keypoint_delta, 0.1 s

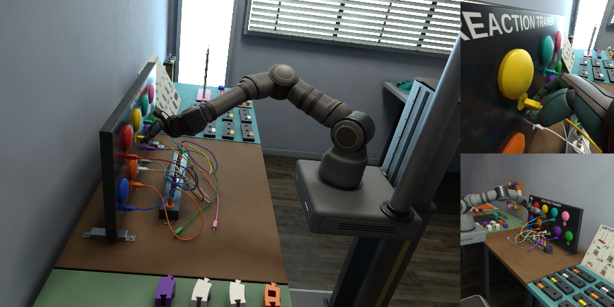R -209 520 995, -73 68 -7, -9 0 100, 10, tips 12 24 104, 13 56 105, 5 36 59. Base. Camera 734, 6 48 88, 99 -12 0

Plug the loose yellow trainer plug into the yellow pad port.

R522504497490491516494492507t501500501i500499500m500500503 B500500500
